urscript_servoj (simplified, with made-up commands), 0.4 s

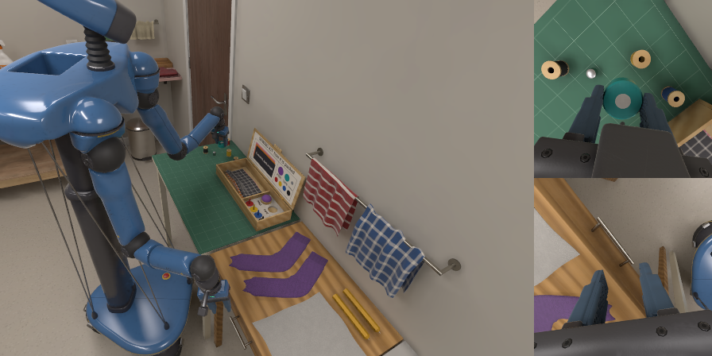R joints 33 3 112 8 -102 -120, 439 -410 92, 26 0 -97, -97 1 -26, 40. L joints 55 18 96 -3 -99 10, 364 637 116, 10 24 -96, 91 -41 0, 47. Torso joints 706. Base. Camera 468 -1004 1108, 9 79 -60, 99 -4 10
right: servoj([0.5724, 0.0466, 1.9525, 0.1437, -1.7745, -2.0902])
right: rq_move(146)
left: servoj([0.9539, 0.3080, 1.6834, -0.0544, -1.7309, 0.1828])
left: rq_move(128)
set_torso([0.706])
set_base([0.000, 0.000, 0.0000])

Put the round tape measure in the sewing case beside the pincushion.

left: servoj([0.7736, 0.2365, 1.7830, -0.0975, -1.7729, 0.3467])
left: rq_move(144)
set_base([0.000, 0.000, -0.0004])
